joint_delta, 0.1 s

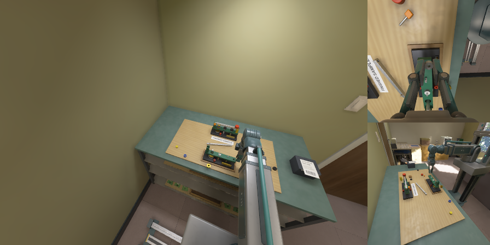R joints -3 91 28 22 0 -91 93, 559 25 122, 0 -1 -100, -100 0 0, 16. Torso joints 629. Base. Camera 32 201 844, 68 27 -69, 37 -93 0

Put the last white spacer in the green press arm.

R446505506506504495554484 B500500500
